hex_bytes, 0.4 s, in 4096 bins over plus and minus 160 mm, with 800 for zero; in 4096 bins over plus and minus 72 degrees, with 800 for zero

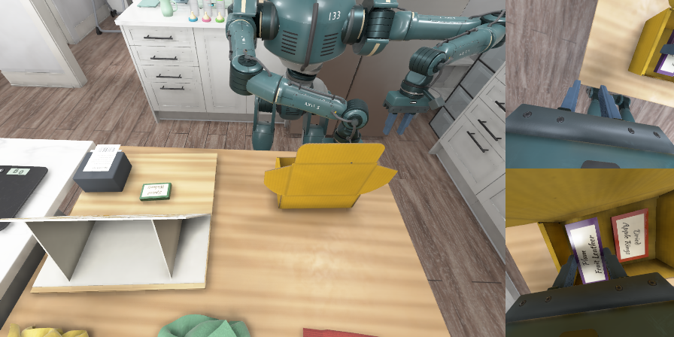R 260 579 461, -1 99 -13, -100 -2 -1, 49. L 455 499 575, 0 99 -15, -100 0 -2, 34. Base. Camera 660, 1 77 64, 100 -2 0

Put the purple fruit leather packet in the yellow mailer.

7B97F4A95800800800A4E800800800800800800B01800800800
